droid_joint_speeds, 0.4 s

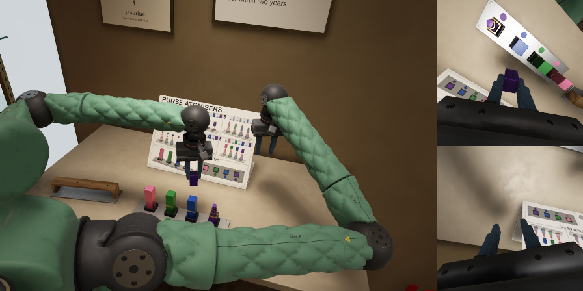R joints -24 82 46 114 92 -112 20, 529 -665 1032, 0 0 -100, 0 100 0, 40. L joints 98 -13 -84 97 -83 93 -70, 452 -403 999, 0 0 -100, 1 100 0, 25. Torso joints 560. Base. Camera -342 -317 1638, 82 -17 -54, -16 -99 6

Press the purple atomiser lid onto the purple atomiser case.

[0.00, 0.00, 0.00, 0.00, 0.00, 0.00, 0.00, 0.63, 0.02, -0.26, 0.07, -0.05, 0.01, 0.02, -0.48, 0.87, 0.000, 0.000, 0.000, 0.000]
